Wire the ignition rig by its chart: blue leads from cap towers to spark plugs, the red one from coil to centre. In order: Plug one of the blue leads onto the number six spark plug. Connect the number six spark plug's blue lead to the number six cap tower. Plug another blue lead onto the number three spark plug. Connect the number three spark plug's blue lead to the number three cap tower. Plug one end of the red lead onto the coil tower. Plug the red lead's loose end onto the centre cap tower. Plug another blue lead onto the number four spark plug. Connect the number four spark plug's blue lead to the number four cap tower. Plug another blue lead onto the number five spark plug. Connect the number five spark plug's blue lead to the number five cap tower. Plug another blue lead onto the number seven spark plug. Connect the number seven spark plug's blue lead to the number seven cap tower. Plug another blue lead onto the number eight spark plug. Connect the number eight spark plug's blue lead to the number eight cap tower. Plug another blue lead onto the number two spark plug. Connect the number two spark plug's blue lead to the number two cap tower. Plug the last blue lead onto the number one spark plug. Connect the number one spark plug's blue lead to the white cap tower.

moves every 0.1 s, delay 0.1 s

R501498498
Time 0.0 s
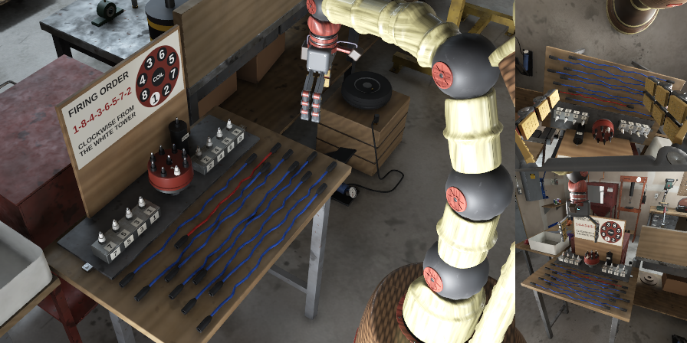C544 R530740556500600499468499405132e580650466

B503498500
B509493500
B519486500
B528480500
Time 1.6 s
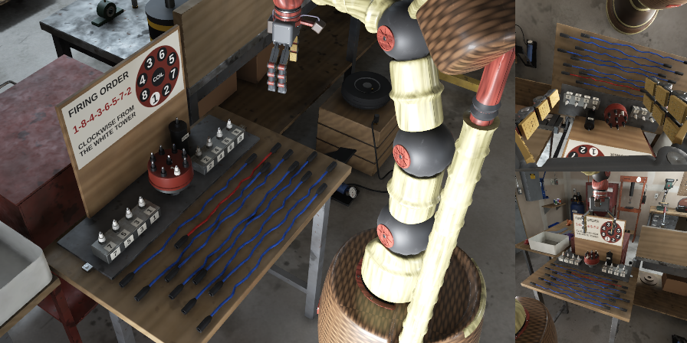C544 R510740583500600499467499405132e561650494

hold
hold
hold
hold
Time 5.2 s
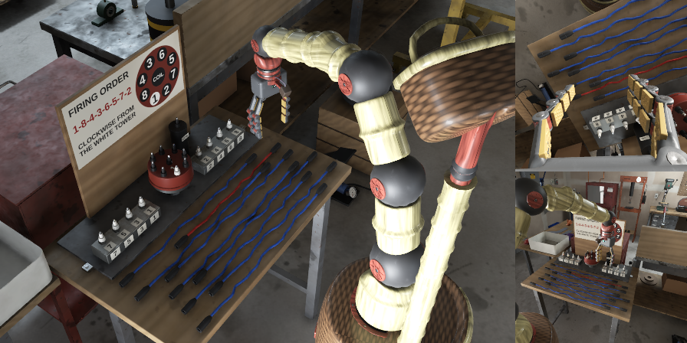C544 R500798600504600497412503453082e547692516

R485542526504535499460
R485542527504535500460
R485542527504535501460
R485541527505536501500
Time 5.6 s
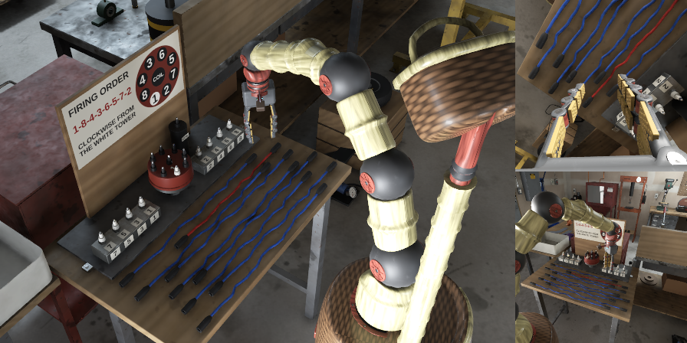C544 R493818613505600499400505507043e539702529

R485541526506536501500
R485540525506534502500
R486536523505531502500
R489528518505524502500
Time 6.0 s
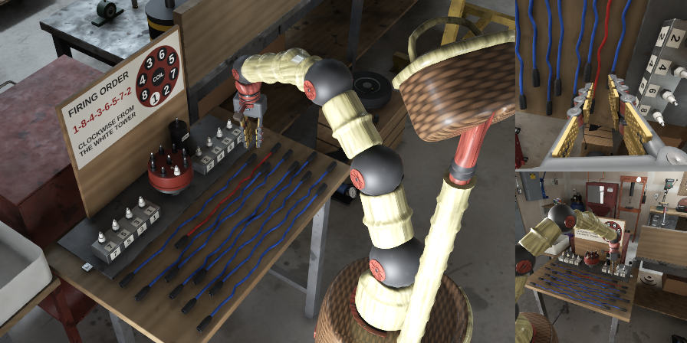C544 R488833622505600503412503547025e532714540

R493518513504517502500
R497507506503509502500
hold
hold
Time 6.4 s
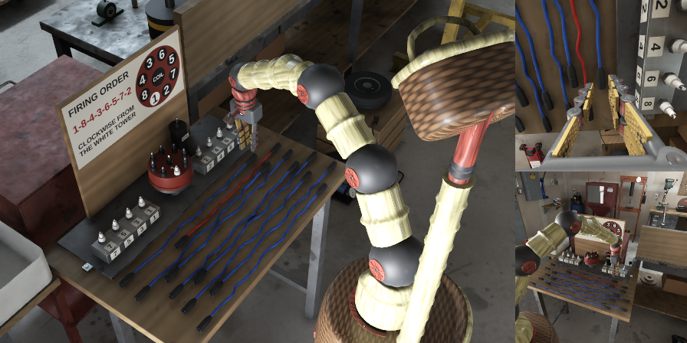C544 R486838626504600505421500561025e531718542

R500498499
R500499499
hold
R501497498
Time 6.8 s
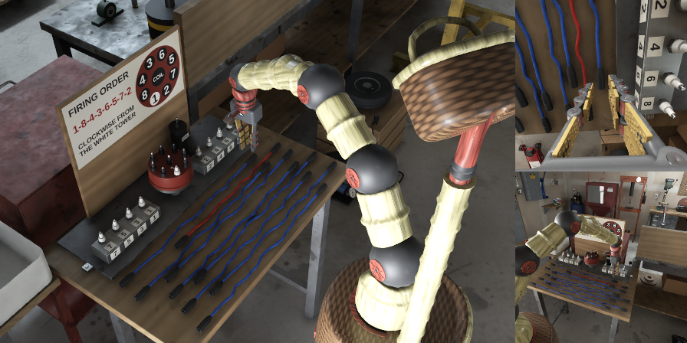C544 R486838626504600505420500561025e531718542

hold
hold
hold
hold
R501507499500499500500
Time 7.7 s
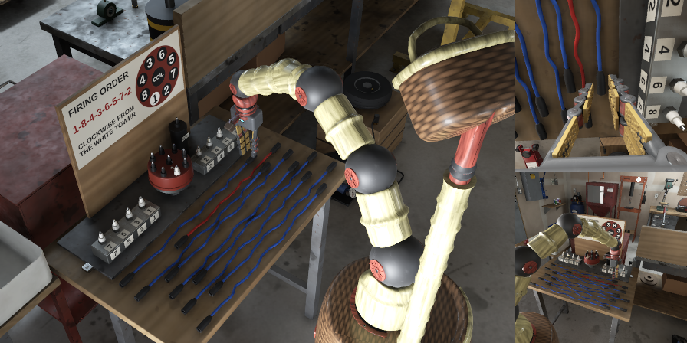C544 R486849626504600505419501558025e529722545

R502520500
R502509499
R501502498
hold
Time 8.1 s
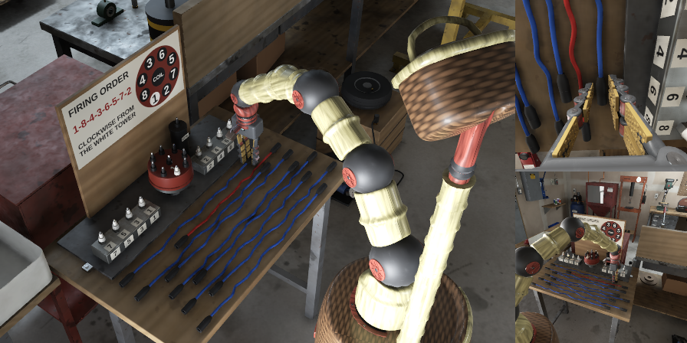C544 R486854626504600505419500558025e528725546

hold
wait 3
R501497499
hold
R501497499
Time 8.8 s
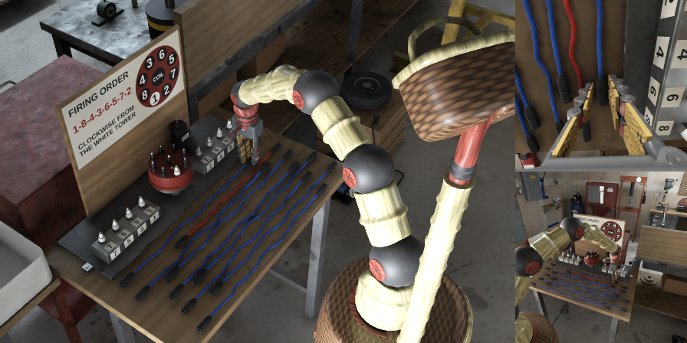C544 R486853626504600505419500558025e528725546

hold
hold
R501498499500500500475
hold
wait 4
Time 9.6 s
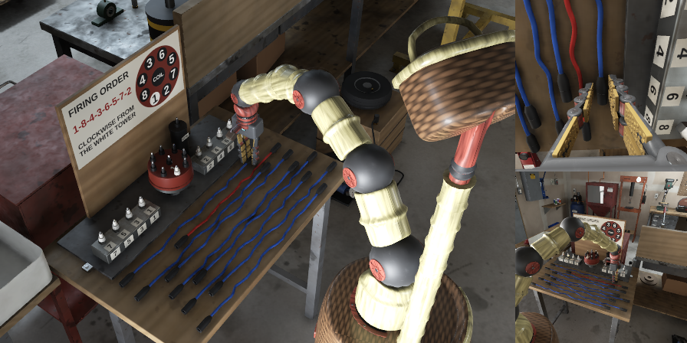C544 R486853626504600505419501558019e529725546

hold
hold
hold
hold
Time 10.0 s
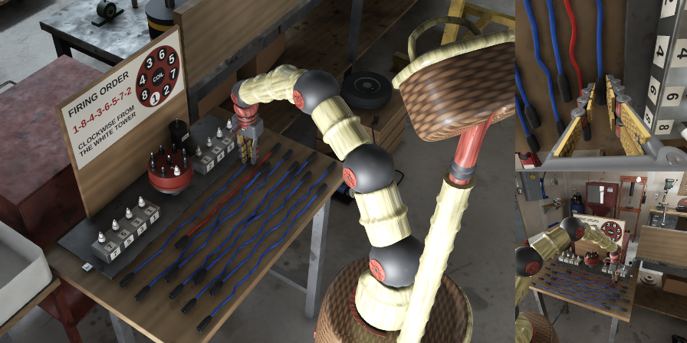C544 R486853626504600505419501558017e529725546

hold
hold
R500493499
R500484499500500501500
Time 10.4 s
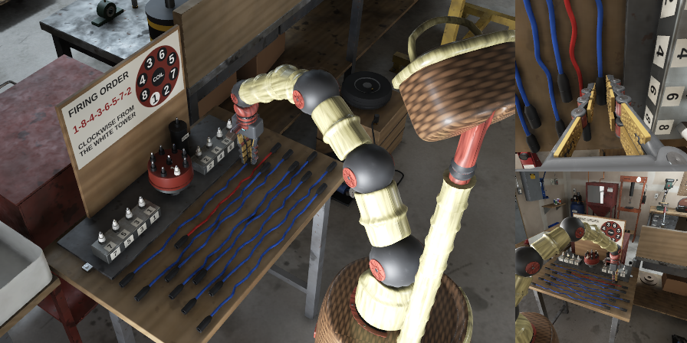C544 R486853626504600505419501558016e529725546

R498474500497504506500
R496468503492509514500
R493469506488514522500
R490475508485517528500
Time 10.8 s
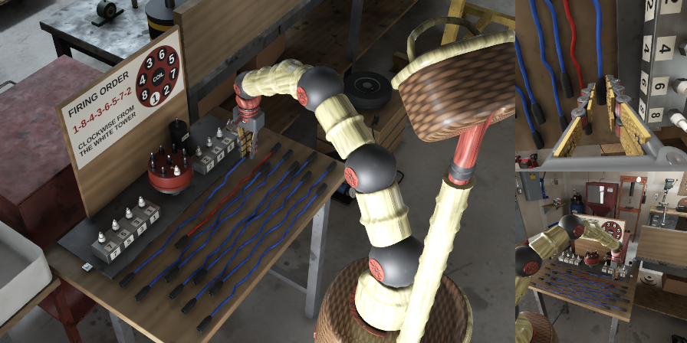C544 R485844627492600499424495565016e535721547

R488480508484519531500
R487480509484519533500
R487479509484518534500
R487479510485518535500
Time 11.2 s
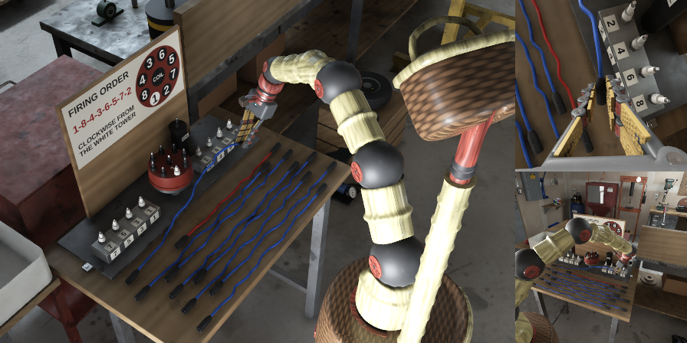C544 R479835631446583485452484586016e546724554

R488479510485518535500
R488479510486519534500
R488478511487520534500
R488478511488521534500
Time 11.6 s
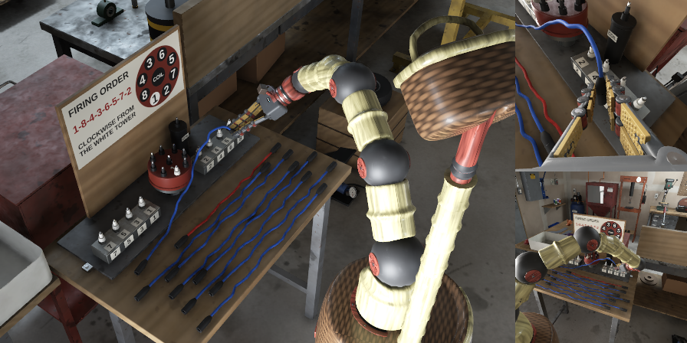C544 R474827636412547492483486598016e553730559

R486481512489522532500
R484487512490522529500
R483496510493518522500
R484507507496510512500
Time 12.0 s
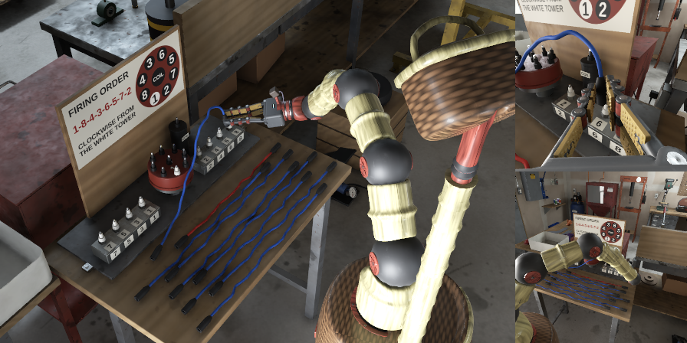C544 R468822641402514512512497599016e552737561

R488510503499504505500
hold
hold
hold
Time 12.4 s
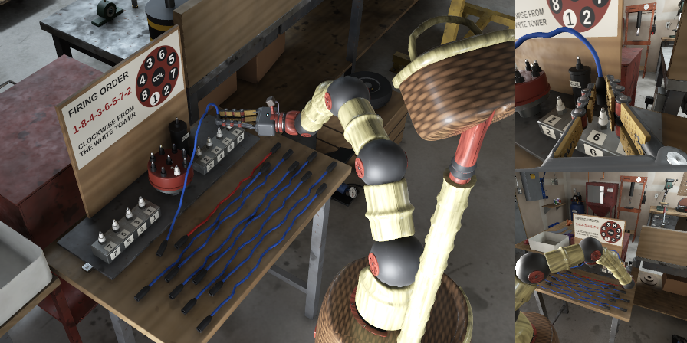C544 R464826642402507518518500598016e550741562

hold
R500499499
R500500500
R500504501499500500500
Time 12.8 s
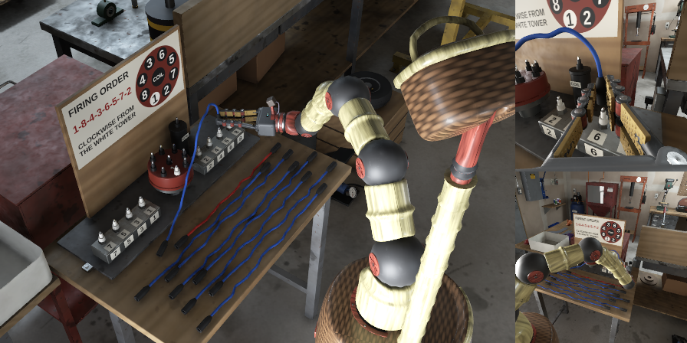C544 R464825642402507518518500598016e550741562

R499509502499499499500
R500513501
R500514500
R501515498
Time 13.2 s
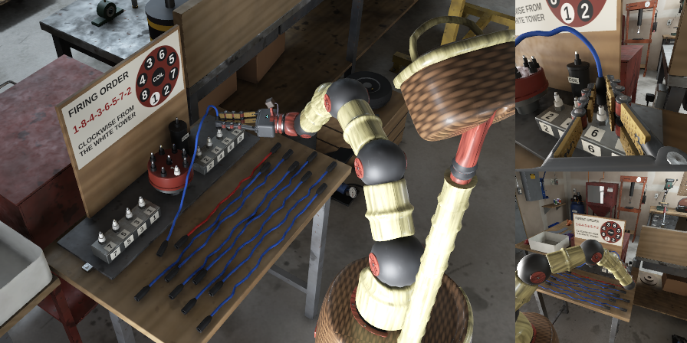C544 R464830643402508517517501599016e550745564

R500516498500501499500
R500522498499501497500
R500524497499501495500
R501529496498501493500
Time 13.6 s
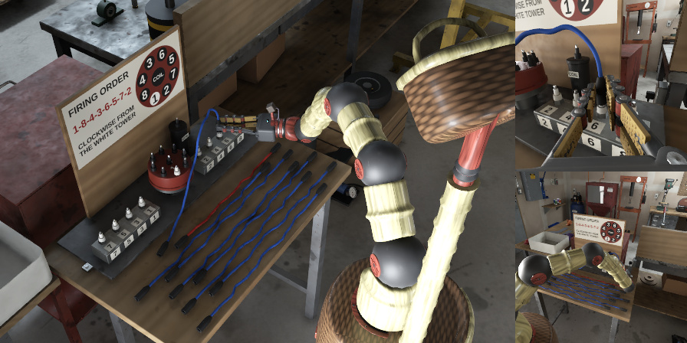C544 R464832643402507517517500599016e549748565

R501533495
R501532495497500493500
R501528496497500493500
R500519497497500495500
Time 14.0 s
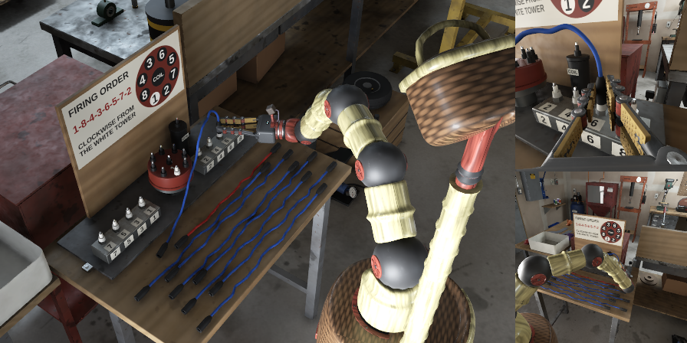C544 R464835643402508517517499599017e549750566

R500507498498501497500
R499499499498501499500
R499492499499501500500
R499491500
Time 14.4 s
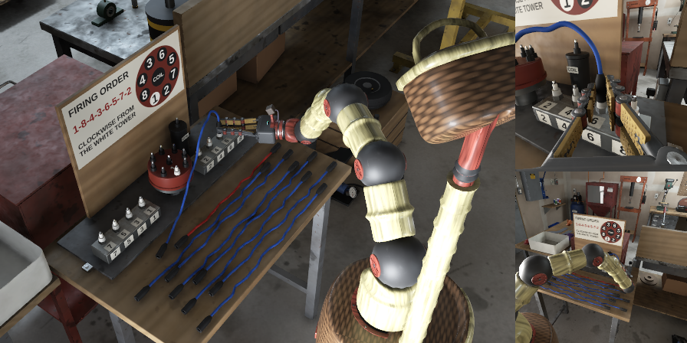C544 R464835643402508517517501599016e549748565

hold
R500491500501500501500
hold
R500491500501500501510
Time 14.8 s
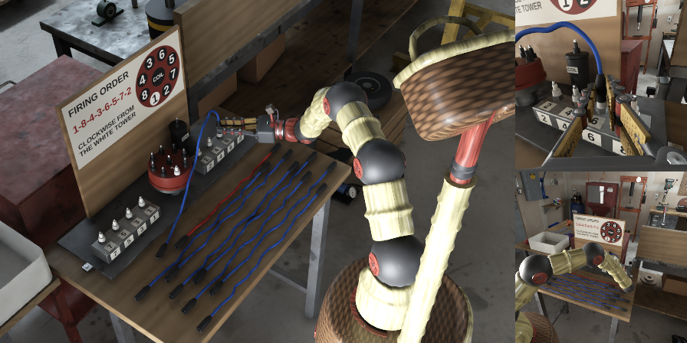C544 R464835643402509517517501598016e549747564

R499491500501500501509
hold
hold
R501498498
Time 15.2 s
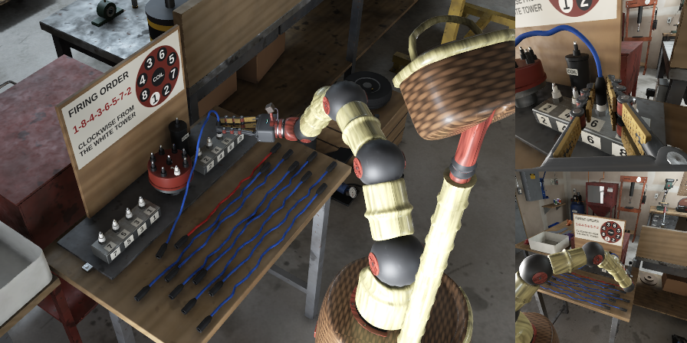C544 R464833643402509517517500598025e549746564

R507496498
R516491496
R526484489503498499500
R531477479508495496500
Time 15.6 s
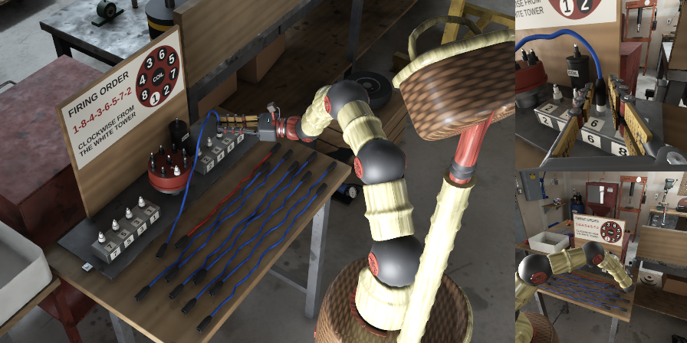C544 R468831642402509517518500598025e553743563

R523478466516490491500
R509487454523485487500
R496496447528480485500
R492498446531477486500
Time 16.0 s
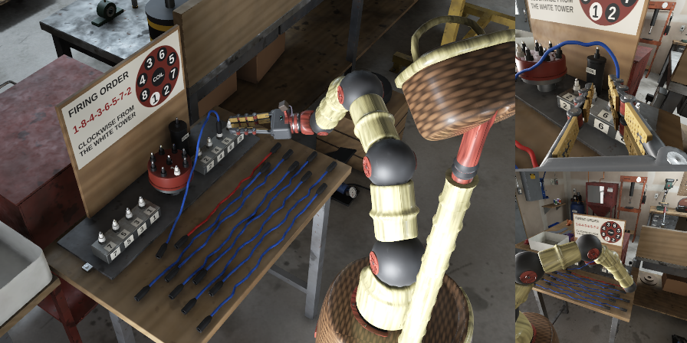C544 R475825628402519506501475597025e556730555

R493498447531475488500
R494498447531474489500
R494498448531473490500
R493497449530471492500
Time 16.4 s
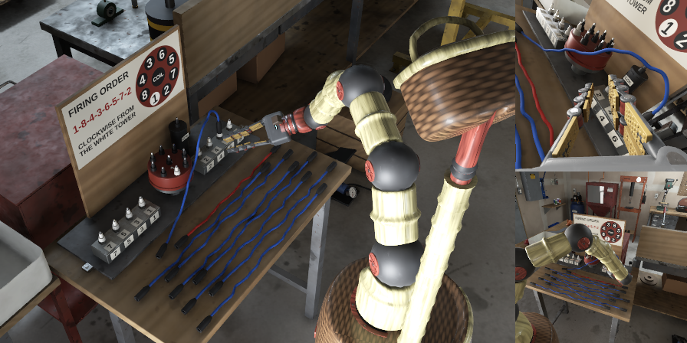C544 R472825607408537486466440573025e553720546

R492498452529470494500
R490499455529469495500
R488500457529468496500
R487501459528466497500
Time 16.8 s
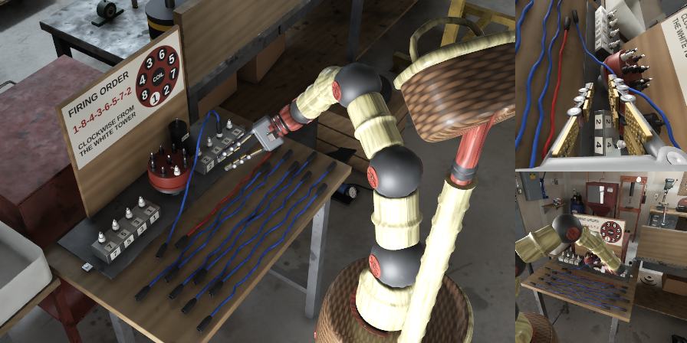C544 R468825587423555468438423517025e548714537

R486501461527466499500
R484502464526465500500
R482502465525465501500
R481503467524464501500
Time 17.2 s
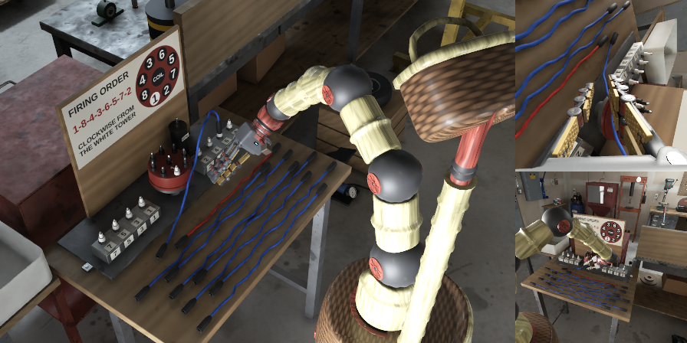C544 R462826574439568459441427465025e541711530

R480504469523464502500
R479503471522464502500
R478504472521464503500
R477505472521463503500
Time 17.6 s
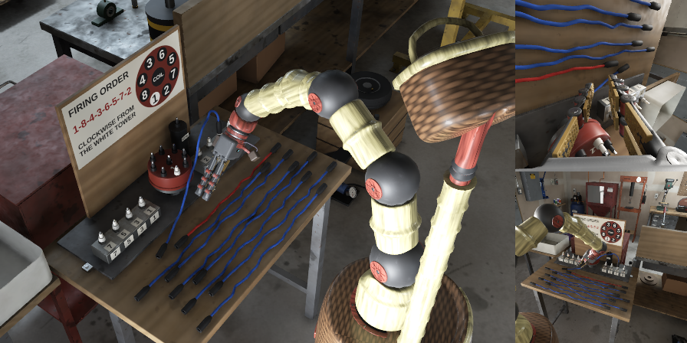C544 R453829562459580457473444422025e532710523

R475506474520462504500
R474505474519462504500
R474506476518462504500
R474506475517462503500
